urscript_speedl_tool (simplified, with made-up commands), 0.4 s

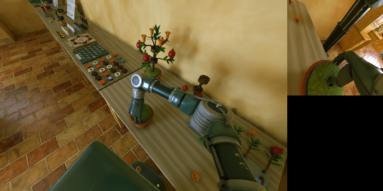R -22 554 271, 1 100 5, -21 5 -98, 41, tips 15 18 124, 23 75 125, 6 74 126, -10 43 56, -22 42 51. Base. Camera 1512, 0 79 61, 100 0 0

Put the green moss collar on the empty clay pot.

speedl(in_tool([0.000, 0.001, 0.020, -0.01, 0.00, 0.00]), a=5)
rq_move(183)
set_thumb([0.000, 0.000, 0.000])
set_index([0.000, 0.000, 0.000])
set_middle([0.000, 0.000, 0.000])
set_ring([0.000, 0.000, 0.000])
set_little([0.000, 0.000, 0.000])
set_base([0.000, 0.000, 0.000])
